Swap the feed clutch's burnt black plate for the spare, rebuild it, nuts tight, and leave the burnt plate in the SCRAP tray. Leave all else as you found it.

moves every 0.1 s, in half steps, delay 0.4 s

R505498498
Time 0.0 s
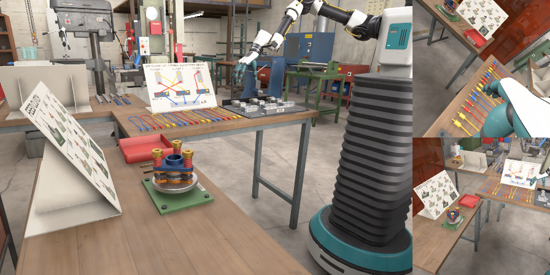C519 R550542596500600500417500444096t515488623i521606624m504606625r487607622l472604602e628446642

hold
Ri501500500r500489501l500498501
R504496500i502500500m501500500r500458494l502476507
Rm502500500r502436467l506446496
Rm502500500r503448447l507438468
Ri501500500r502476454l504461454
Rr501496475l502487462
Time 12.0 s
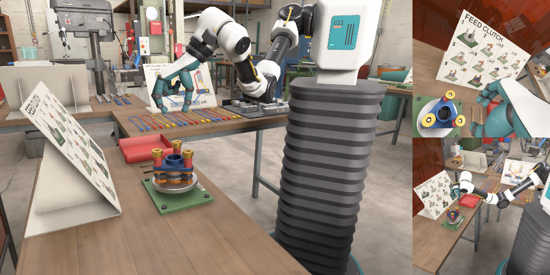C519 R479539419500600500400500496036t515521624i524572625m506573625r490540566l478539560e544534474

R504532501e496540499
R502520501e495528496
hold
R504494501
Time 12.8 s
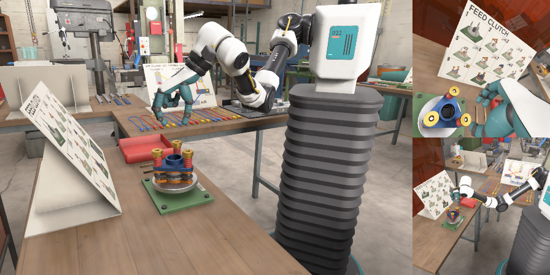C519 R478548419500600500400500496036t515521624i524572625m506573625r490540566l478539560e544542474

R504514495527490502500
R507516494535488503500
R507516494535486505500
R508518497535486505500
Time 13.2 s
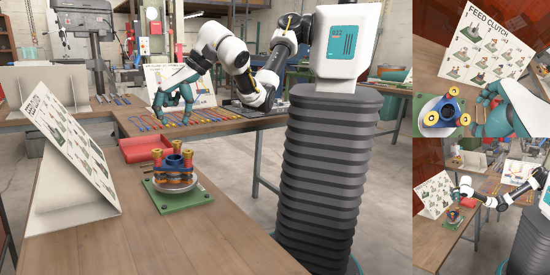C519 R479547419500600500400500496036t515521624i524572625m506573625r490540566l478539560e544542474

R507518498534486507500
R508520497534486507500
R506518496533488508500
R506518496533488508500
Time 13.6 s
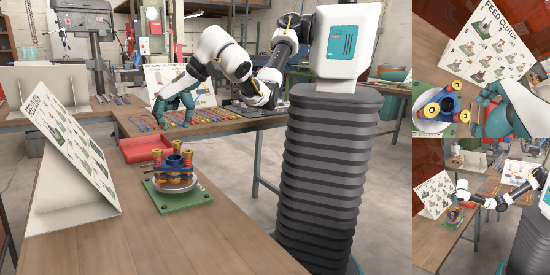C519 R479551419498598522401501488036t515521624i524572625m506573625r490540566l478539560e546539469

R508520497531488508500
R507524498525490507500
R504526500515492506500
R504526501507496503500
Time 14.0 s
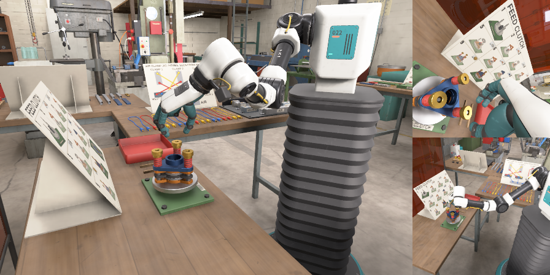C519 R480555419491589544402500479036t515521624i524572625m506573625r490540566l478539560e549537466

R504520501
R504510501
hold
R502498501
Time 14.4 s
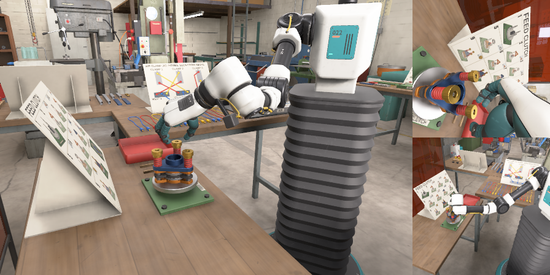C519 R480560418483579558404500472036t515521624i524572625m506573625r490540566l478539560e552536464

hold
Rt500505500i500495500m500496500
hold
Rm500496500
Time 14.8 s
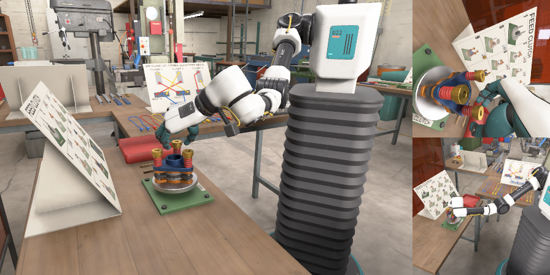C519 R480563418482579559404500471036t515521624i524572625m506573625r490540566l478539560e552537464

Rt500504500i500495500m500496500
Rt500503500i500495500m500496500
Rt500503500m500496500
R501496503t500499500i500500499m500495500
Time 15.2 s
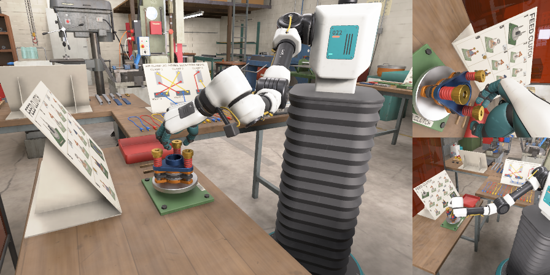C519 R480563418482579559404500471030t515524624i524569625m506570625r490540566l478539560e552537464

Rt500507498i499496499m500497499r500500499
Rt502521493i498489497m500492496r500500497l501500498
R504496501t503533487i498484495m500487493
Rt502526491i499488496m500490495r500500497l501501497
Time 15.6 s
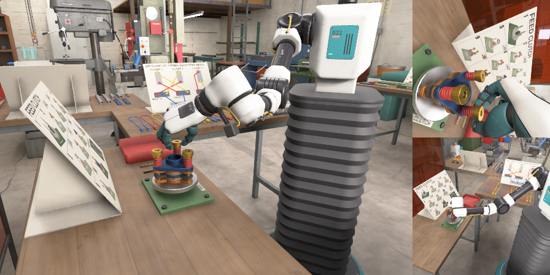C519 R480563418482579559404500471023t515527624i524565626m506566625r490540566l478539560e552537464

Ri498488496m500489496r500500497
Rr500500497l501500498
Rr500500497l500500498
Rr500500497l500500498
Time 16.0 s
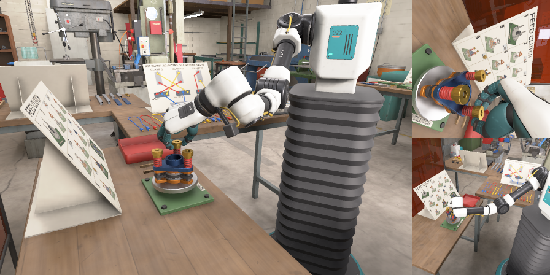C519 R480563419483579559404500471019t515530624i524563625m506564624r490540564l479539558e552537464

hold
Rm499489495r500501497l500501498
R502494501
hold
R502492501r500501499l500501498
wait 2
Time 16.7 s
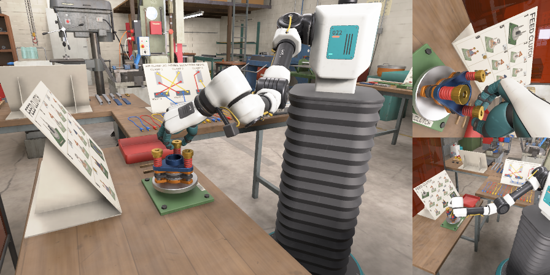C519 R480563418483579559404500471020t515529624i523563625m506564625r490540558l478541553e552537464

R504494501500486500500t503526491i499487496r499501499
R506492502500472500500t503529488i498486495m500487494
R506492502499466502500t503533486i498484494m499486493r499501499
R506494500499468502500t502535484i497482493m499484492r500501499
R504494500499478502500t501534485
hold
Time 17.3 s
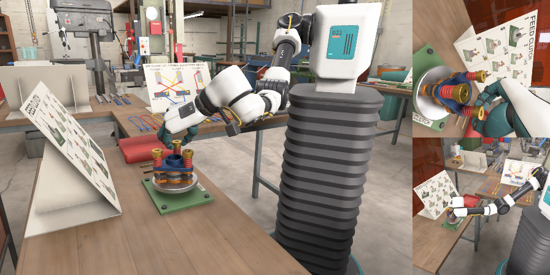C519 R480563419479579558406501466019t516529624i524563625m506564625r490542556l478542551e553538465

Rt500532486i496481493m501483492
hold
R501492498499496502500
R503494499499484502500
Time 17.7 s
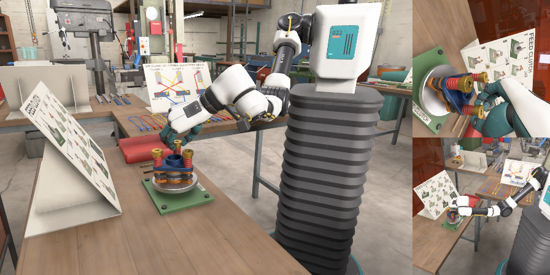C519 R480563419469579553414501450018t518532623i525564625m505565625r490543556l478542551e555545471

R504494500499472502500t498532486
R504494501499476502500
R502494501
hold
hold
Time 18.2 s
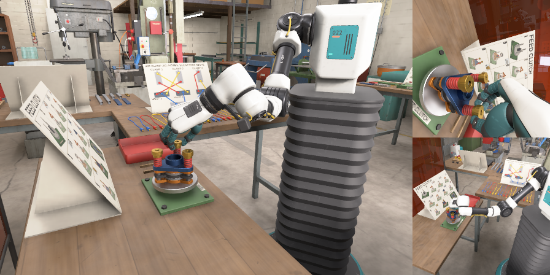C519 R480563419468579552416501446018t519531623i524564625m506565625r490543556l478542551e555546472

R502494501499482502500t496531486
R504494501499468502500
R504494501497474501500
R500494500497488501500
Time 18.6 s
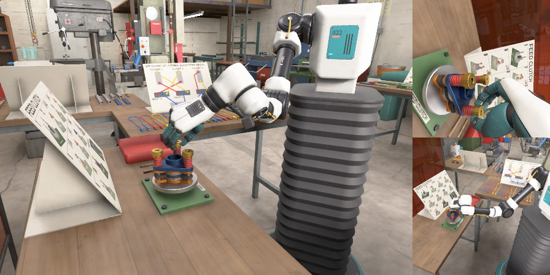C519 R480563419463579549421501438018t519532623i524564626m506565625r490543556l478542551e556548474

Rt494530486m499482490
hold
R500494500499494502500
R502494501499482502500
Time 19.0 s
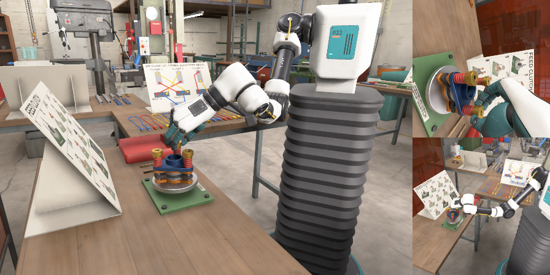C519 R481563419457579544430501429018t519532623i524564626m506565626r490543556l478542551e557551478

R501494503499472502500t493530487m501482491
R501494503499476502500
R500492500
hold
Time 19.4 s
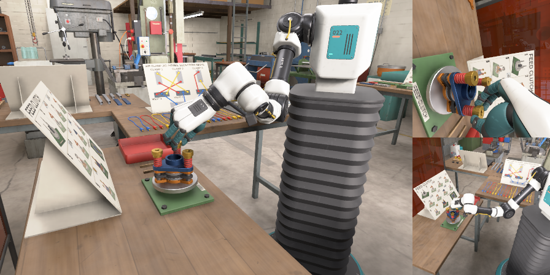C519 R481563419456579543431501427017t519532623i524564626m504565625r490543556l478542551e557552478

hold
R501492498t496516495i499490497m501491496
Rt500501500i500501500m500501500
Rt500498500i500502500m500502500
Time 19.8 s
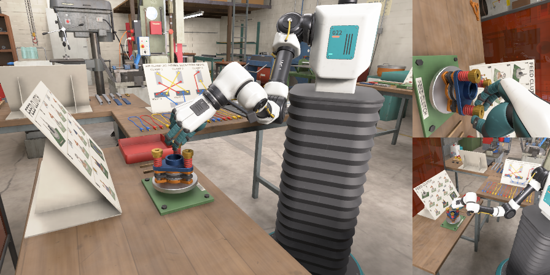C519 R481563419451579537441501419017t518532623i524564626m504565625r490543556l478542551e557554482

Rt500497500i499504500m500505500
Rt498492500i499510500m500509500r500499502l500499501
Rt497491500m501508500r500498506l500500503
Rt496491501i500506500m502504500r500499504l500499504
Rt498496501r500499503l501498506
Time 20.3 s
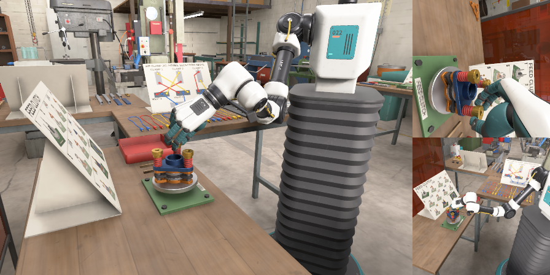C519 R480563419450579537442501419023t519528624i524566626m504566626r490543556l478542551e557554482

Rt499500501i500499500r500499505
Rl500499502
Rt500501500r500500504l500500502
Rr500500502
